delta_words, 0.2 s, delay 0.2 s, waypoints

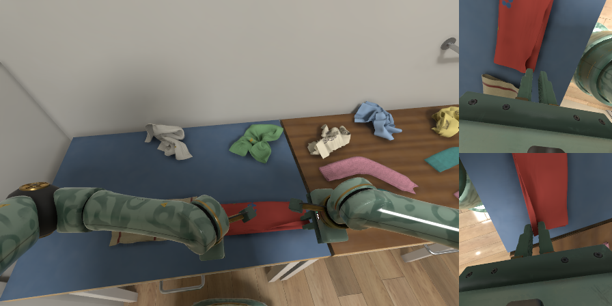R 205 551 197, -12 97 19, -8 -20 98, 12. L -32 548 165, 7 98 21, 11 20 -97, 12. Base. Head 0 52. Camera 1384, 0 79 62, 100 0 0

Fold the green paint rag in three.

R up 4 tipnear 2 L up 4 tipnear 2 B500500501 E500504
